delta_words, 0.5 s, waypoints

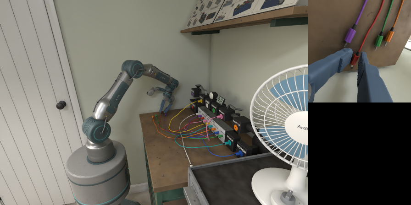R 20 543 1240, -38 93 1, -92 -38 -4, 19. Base. Camera 568, -3 35 94, 100 7 0

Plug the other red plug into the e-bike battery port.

R left 5 down 15 tipaway 0 close 4
